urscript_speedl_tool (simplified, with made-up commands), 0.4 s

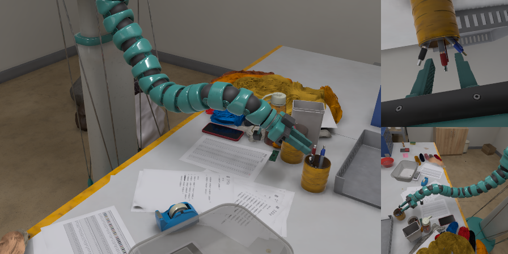R 364 690 1093, 82 50 -28, 32 0 95, 34. Camera 1586, 1 50 87, 100 -2 0

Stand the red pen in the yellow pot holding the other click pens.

speedl(in_tool([-0.052, 0.000, -0.141, 0.00, 0.00, 0.00]), a=5)
rq_move(176)
